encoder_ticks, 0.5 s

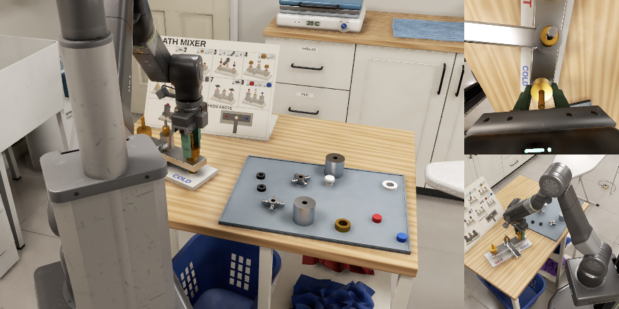R joints 33 40 94 0 47 -73, 412 -311 87, 0 0 -100, 63 -77 0, 40. Torso joints 481. Base. Camera -660 67 737, 78 -36 -51, -42 -91 0
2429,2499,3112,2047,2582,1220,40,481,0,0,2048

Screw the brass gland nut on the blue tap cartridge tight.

2428,2498,3116,2044,2577,1902,26,481,0,0,2048
